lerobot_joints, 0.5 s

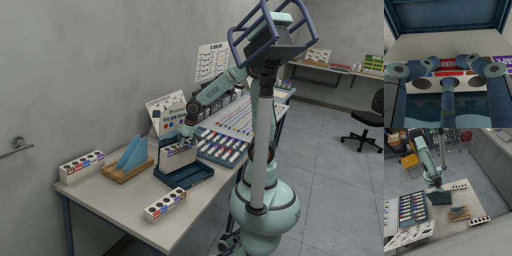R joints -10 0 131 -10 32 -25, 363 43 160, 18 -4 -98, 73 67 11, 21, tips 0 -22 147, 20 9 147, -10 6 149. Torso joints 278. Base. Camera -245 1163 853, 41 -81 -41, -86 -49 11
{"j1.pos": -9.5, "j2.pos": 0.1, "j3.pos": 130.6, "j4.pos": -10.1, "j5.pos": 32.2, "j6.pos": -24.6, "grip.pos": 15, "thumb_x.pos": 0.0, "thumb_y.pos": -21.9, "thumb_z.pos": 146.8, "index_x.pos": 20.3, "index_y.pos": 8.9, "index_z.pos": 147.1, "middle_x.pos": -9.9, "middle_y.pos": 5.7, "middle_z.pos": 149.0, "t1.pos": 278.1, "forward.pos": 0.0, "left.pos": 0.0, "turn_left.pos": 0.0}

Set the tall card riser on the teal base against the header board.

{"j1.pos": -9.6, "j2.pos": 0.3, "j3.pos": 130.8, "j4.pos": -10.3, "j5.pos": 31.8, "j6.pos": -24.4, "grip.pos": 4, "thumb_x.pos": 0.0, "thumb_y.pos": -20.9, "thumb_z.pos": 147.2, "index_x.pos": 17.1, "index_y.pos": 11.0, "index_z.pos": 146.7, "middle_x.pos": -0.2, "middle_y.pos": 0.3, "middle_z.pos": 143.7, "t1.pos": 278.1, "forward.pos": 0.0, "left.pos": 0.0, "turn_left.pos": 0.0}
